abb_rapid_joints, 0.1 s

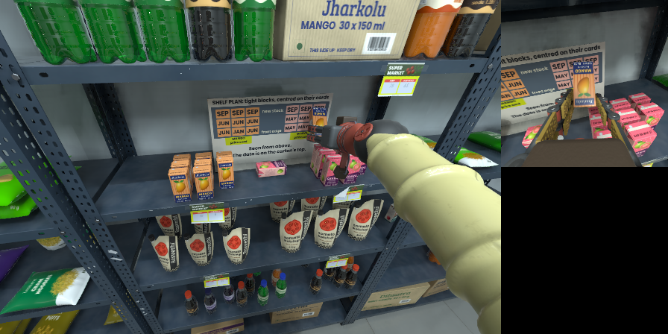R joints 18 -35 32 95 30 19 -28, 589 -133 157, 94 -13 -33, -16 -98 -6, 45. Torso joints 34. Base. Head -10 32. Camera 61 175 397, 83 -15 -53, -17 -98 0
MoveAbsJ [18.1,-35.5,32.2,95.4,29.7,19.5,-27.7], vmax, fine, tool0;
g_MoveTo 45.1;
Set_torso [33.8];
Set_base [0.0,0.0,0.0];
Set_head [-10.0,32.0];

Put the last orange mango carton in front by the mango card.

MoveAbsJ [17.0,-37.6,33.6,95.7,29.1,19.7,-36.0], vmax, fine, tool0;
g_MoveTo 35.6;
Set_base [-0.1,0.2,0.0];
Set_head [-10.1,32.2];
